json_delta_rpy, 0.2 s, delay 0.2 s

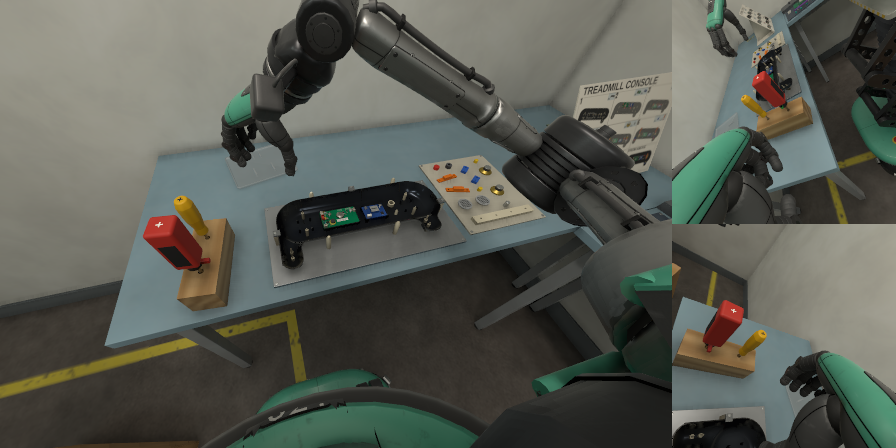R 446 3 271, 10 -4 -99, 52 85 2, 66, tips 15 6 124, 21 87 125, 4 88 125, -12 88 122, -28 90 109. L 342 460 223, -1 0 -100, -26 97 0, 16, tips 17 -25 107, 17 -68 108, 6 -43 74, -10 -41 66, -21 -39 59. Base. Head -15 47. Camera 116 -20 516, 59 -18 -79, -25 -97 2

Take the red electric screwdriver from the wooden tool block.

{"right": {"position": {"x": -13.6, "y": 43.9, "z": 0.4}, "rotation": {"roll": -0.6, "pitch": -0.6, "yaw": 7.1}}}
